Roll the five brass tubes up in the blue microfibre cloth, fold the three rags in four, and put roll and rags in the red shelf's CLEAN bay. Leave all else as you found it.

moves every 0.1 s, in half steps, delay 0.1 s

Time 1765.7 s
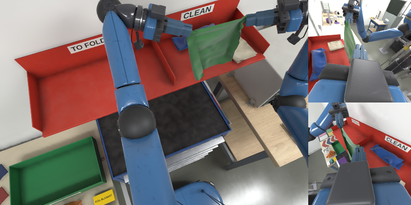C564 R571603370406531516517500599002e622654322 L527601356597521490489500401002e490612288

hold
hold
hold
L496500498500500502500
hold
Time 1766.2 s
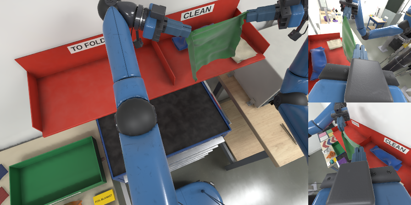C564 R571601371406531516516500599002e622652323 L527603356596523488487500401002e490604287

hold
hold
hold
hold
hold
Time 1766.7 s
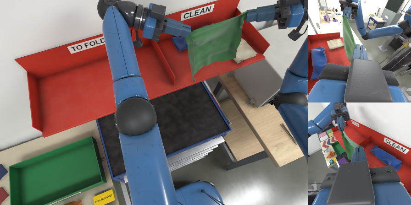C564 R571601371406531516516500599002e622653323 L527603356596524488487500401002e490603287

hold
hold
hold
hold
hold
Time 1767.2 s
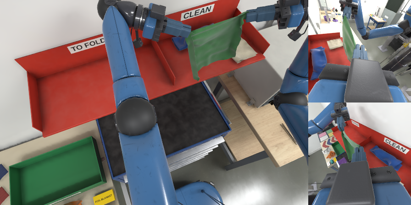C564 R571601371406531516516500599002e622653323 L527603356596524488487500401002e490603287

hold
hold
hold
hold
hold
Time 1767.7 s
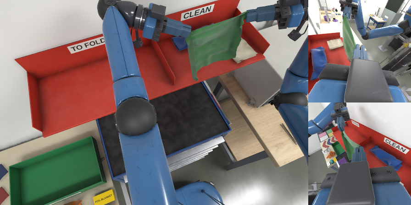C564 R571601371406531516516500599002e622653323 L527603356596524488487500401002e490603287

hold
hold
hold
hold
hold
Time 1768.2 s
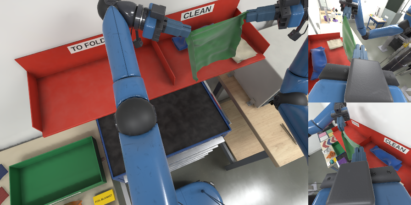C564 R571601371406531516516500599002e622653323 L527603356596524488487500401002e490603287

hold
hold
hold
hold
R506506495 L495506507500494500500
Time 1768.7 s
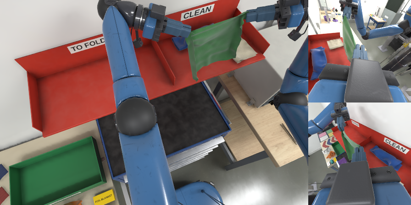C564 R571601371406531516516500599002e622653323 L527603356596524488487500401002e490603287

R505514490502502500500 L491512515500486500500
R505522488502506500500 L488518521500480500500
R505526488500506500500 L486524525500478500500
R503532492500504498500 L490528519500484502500
R504536496500502496500 L493530511500490502500
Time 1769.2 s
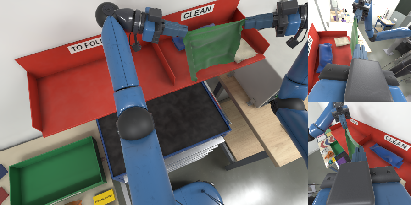C564 R571607368407531519520499598002e622658320 L525607361597524502501500400002e489617287

R504538502500502496500 L493532507498494502500
R503538506498502496500 L495532507498494504500
R499534512498502496500 L493528509500494504500
R496532518499504494500 L491526511500494504500
R494530521499504494500 L491526511499492506500
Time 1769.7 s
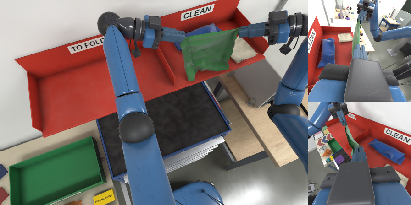C564 R571617370409535520521500598002e621663317 L524615364596526507507500400002e489624287

R494530523499502494500 L491524513499492506500
R494528523497502494500 L491522513499494506500
R494528523497502494500 L491522513501494506500
R492528525499502494500 L493520515501492506500
R492528525499504494500 L491522515499492506500
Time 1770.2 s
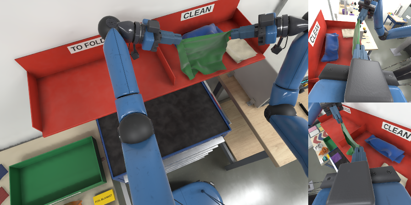C564 R568625377411541521523500597002e618664316 L522622368594531512513500401002e488625286

R492526525 L491520515498492504500
R490526525500502496500 L491518517498492504500
R490526525499504494500 L491518517499492506500
R492524525497504494500 L491518515501492506500
R494520521 L493516513500492504500
